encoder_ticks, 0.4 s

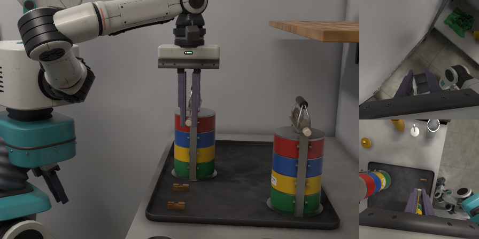R joints 57 139 -46 107 -61 101 -60, 138 -574 1031, 0 -1 -100, -65 76 0, 14. L joints -46 8 -10 134 7 -69 9, 211 158 589, 29 -21 -93, -6 -98 21, 40. Torso joints 266. Base. Camera -541 -1242 1265, 68 70 -24, 72 -70 0
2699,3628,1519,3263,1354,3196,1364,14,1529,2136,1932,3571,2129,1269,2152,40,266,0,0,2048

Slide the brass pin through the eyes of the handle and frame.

2636,3584,1604,3311,1392,3171,1484,0,1529,2137,1933,3571,2131,1269,2151,40,266,0,0,2048
